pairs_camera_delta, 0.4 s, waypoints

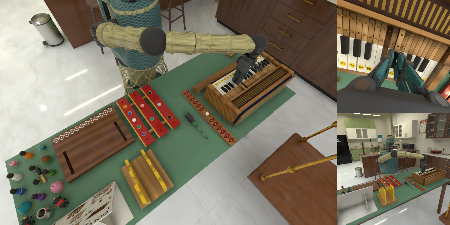R 404 -197 960, -3 52 85, -81 49 -33, 12. Base. Camera 890, -1 -49 -87

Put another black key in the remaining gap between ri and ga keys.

position x=+0 y=+3 z=+6 rotation rx=-0.1 ry=-0.1 rz=+0.1 grip=-5 | base forward=+0 left=+0 turn_left=+0.0
